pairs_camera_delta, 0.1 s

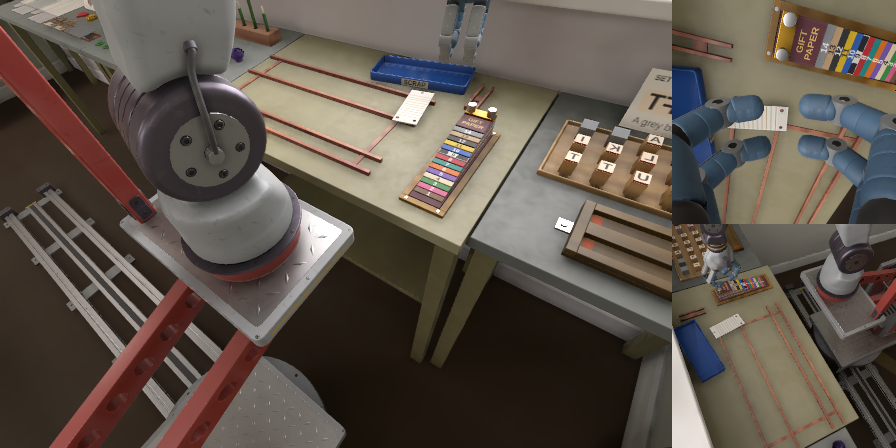R 210 -288 557, 12 61 79, -38 76 -53, 25, tips 18 -22 131, 18 19 130, -18 19 130, -18 -19 130. Base. Camera 1225, -11 -61 -78

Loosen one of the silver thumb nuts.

position x=+15 y=+13 z=+13 rotation rx=+2.0 ry=+11.0 rz=+14.1 grip=-1 thumb thumb_x=+0 thumb_y=+2 thumb_z=+0 index index_x=+0 index_y=+1 index_z=+0 middle middle_x=+0 middle_y=+1 middle_z=+0 ring ring_x=+0 ring_y=-1 ring_z=+0 | base forward=+0 left=+0 turn_left=+0.0
